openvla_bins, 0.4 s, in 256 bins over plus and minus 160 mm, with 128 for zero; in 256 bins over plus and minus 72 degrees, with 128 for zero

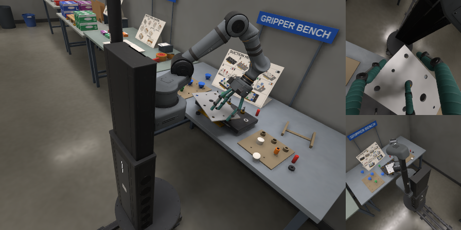R 246 -15 1077, -55 74 38, -78 -30 -55, 100. Base. Camera 748, 8 -80 -59

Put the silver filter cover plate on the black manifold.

155 100 171 130 111 115 181 128 128 128
